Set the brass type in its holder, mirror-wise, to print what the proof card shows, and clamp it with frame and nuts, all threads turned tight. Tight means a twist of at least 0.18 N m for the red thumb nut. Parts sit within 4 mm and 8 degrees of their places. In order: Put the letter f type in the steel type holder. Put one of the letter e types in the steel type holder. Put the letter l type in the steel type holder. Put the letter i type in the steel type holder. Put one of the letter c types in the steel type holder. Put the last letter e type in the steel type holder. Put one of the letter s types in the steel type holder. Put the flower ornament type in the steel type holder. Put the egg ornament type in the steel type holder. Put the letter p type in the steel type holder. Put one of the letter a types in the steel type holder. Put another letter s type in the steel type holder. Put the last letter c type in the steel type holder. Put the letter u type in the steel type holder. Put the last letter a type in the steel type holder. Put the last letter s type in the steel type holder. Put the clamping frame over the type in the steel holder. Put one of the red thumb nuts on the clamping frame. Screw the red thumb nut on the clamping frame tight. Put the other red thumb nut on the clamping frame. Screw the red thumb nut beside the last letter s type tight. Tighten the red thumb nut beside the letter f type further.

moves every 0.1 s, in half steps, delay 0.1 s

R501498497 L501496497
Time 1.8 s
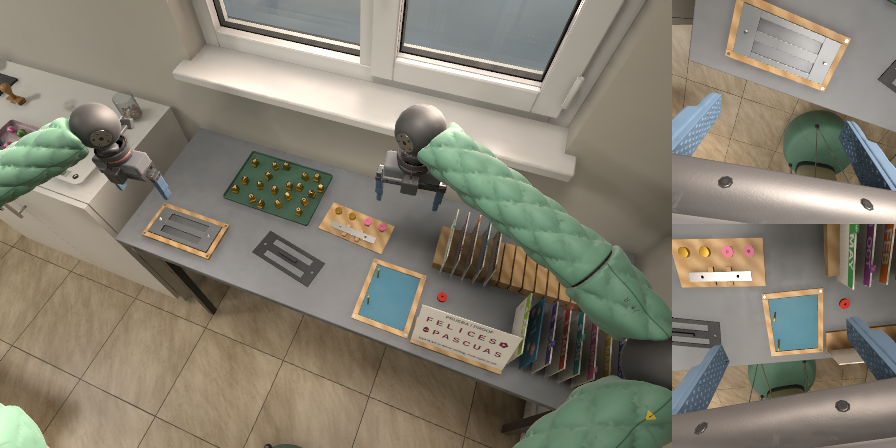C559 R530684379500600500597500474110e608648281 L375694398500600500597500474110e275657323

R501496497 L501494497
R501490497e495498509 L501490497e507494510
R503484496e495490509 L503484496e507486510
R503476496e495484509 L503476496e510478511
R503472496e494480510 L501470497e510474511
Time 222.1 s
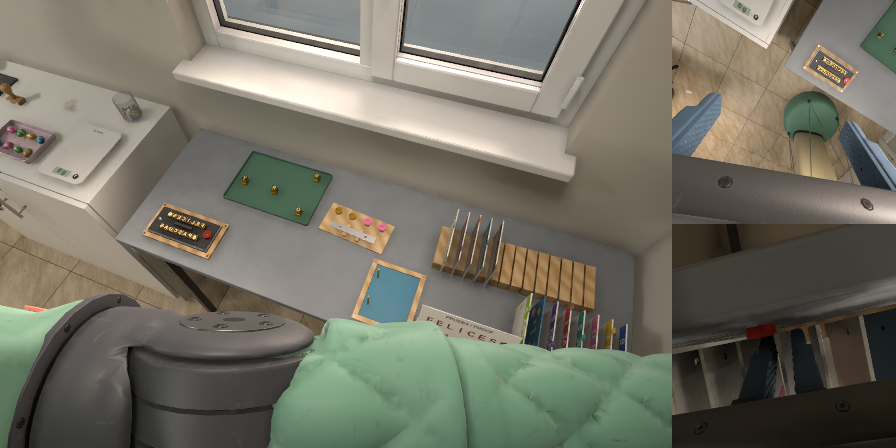C559 R619751304534544583407500538015e609602260 L320594425500600500600500493110e236557332

R490502474486500508500
R488502475486500508500
R490504478487500505500
R492504482489500504500
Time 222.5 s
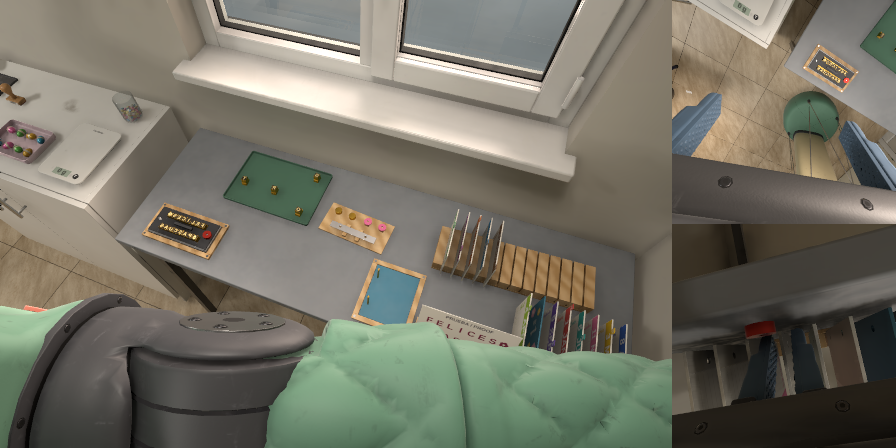C559 R617751300532553579407500538015e609597257 L320594425500600500600500493110e236557332

R494502485493500504500
R496500489495500503500
R497500495
hold
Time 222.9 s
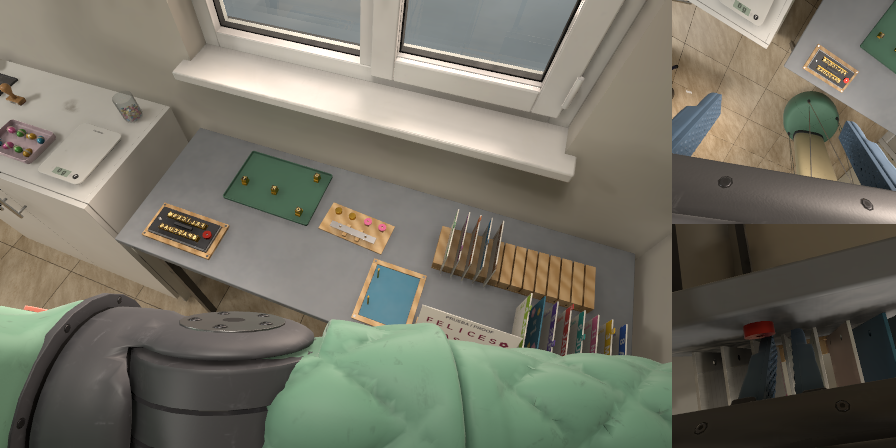C559 R617751297531557576407500538015e610595256 L320594425500600500600500493110e236557332

hold
R498490497495500503500
R497480495490500506500
R498474492482500508500
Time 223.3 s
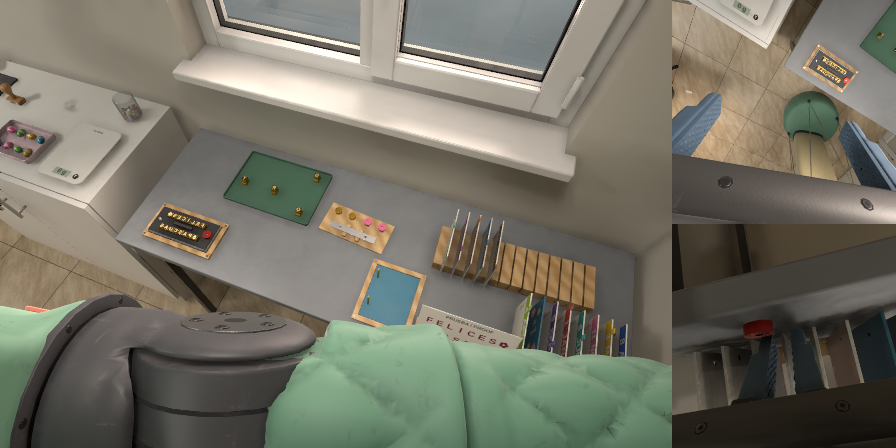C559 R616750297530559575407500538015e610594255 L320594425500600500600500493110e236557332

R495478487472500511500
R496482484468500513500
R495484482468500513500
R497486483468500513500
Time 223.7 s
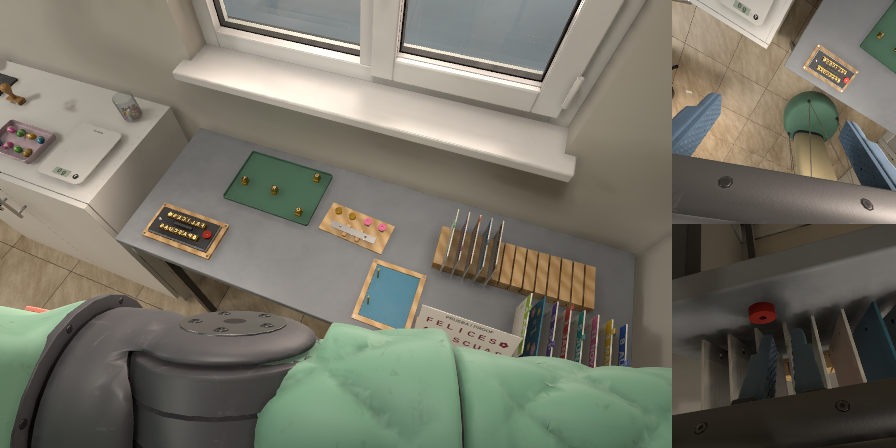C559 R616747295525575561408500538015e610582249 L320594425500600500600500493110e236557332

R501486481466498513525
R503486480466498513500
R503484477468500513500
R503484480472500511500
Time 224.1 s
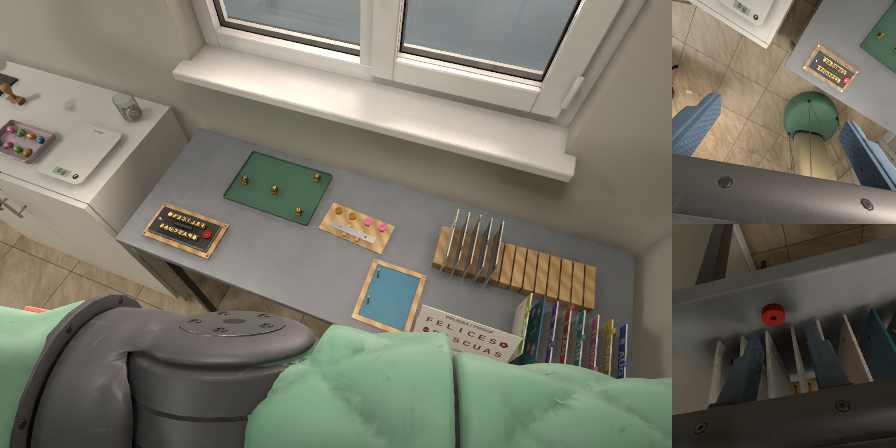C559 R616744291517590541407500538040e610572245 L320594425500600500600500493110e236557332

R503482482475500509500e499474505
R500488488483500507500
hold
hold
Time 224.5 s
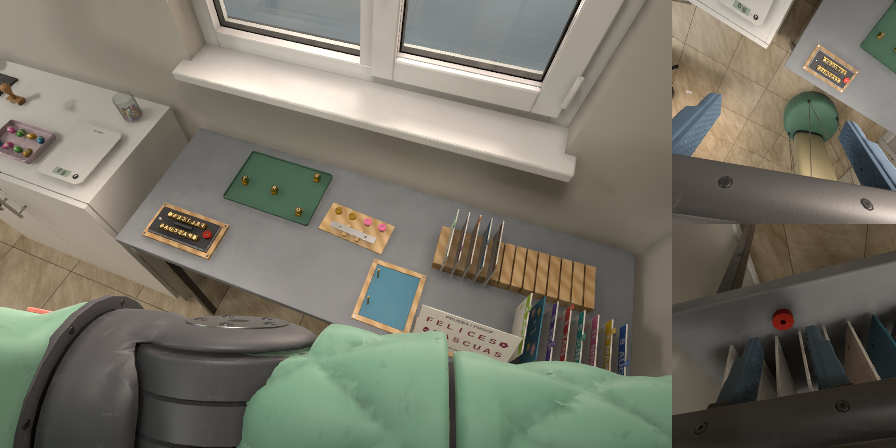C559 R617742288511596527407500538040e609567245 L320594425500600500600500493110e236557332

hold
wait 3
R500498496
hold
hold
